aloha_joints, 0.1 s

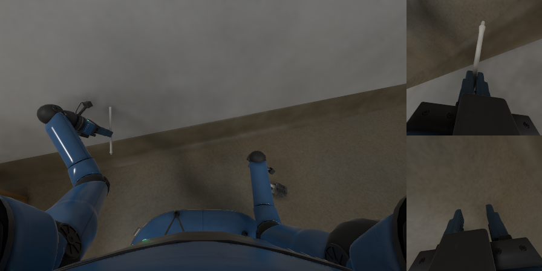R joints 5 2 83 -14 -63 -60, 524 -305 128, 36 -26 -90, 78 -45 44, 46. L joints 38 34 80 32 -113 121, 561 454 369, 26 -42 -87, 58 79 -21, 9. Torso joints 88. Base. Head 0 55. Camera 102 0 1003, 57 0 -82, 0 -100 0
[0.665, 0.587, 1.394, 0.563, -1.979, 2.120, 0.09, 0.088, 0.042, 1.447, -0.252, -1.104, -1.051, 0.49, 0.088, 0.000, 0.000, 0.000, -0.002, 0.960]

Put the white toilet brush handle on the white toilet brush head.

[0.665, 0.587, 1.394, 0.563, -1.979, 2.120, 0.00, 0.091, 0.036, 1.370, -0.411, -1.179, -0.963, 0.49, 0.088, 0.000, 0.000, 0.000, -0.003, 0.960]
